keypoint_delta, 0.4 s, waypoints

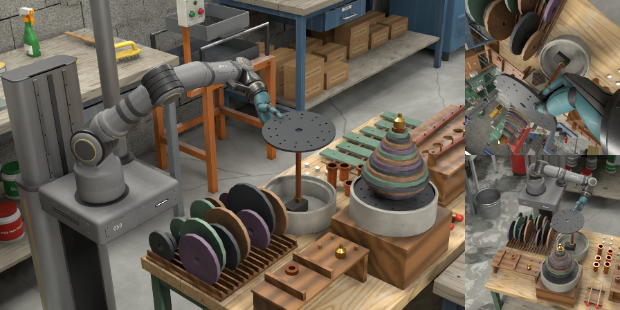R 97 807 1708, 55 -17 -82, 9 99 -14, 1, tips 13 32 104, 16 45 104, 3 45 103. Base. Camera 1089, -2 47 88, 100 4 0

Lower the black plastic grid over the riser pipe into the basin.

R501513535502498502501489503t502522490i501491496m501495498 B500499500
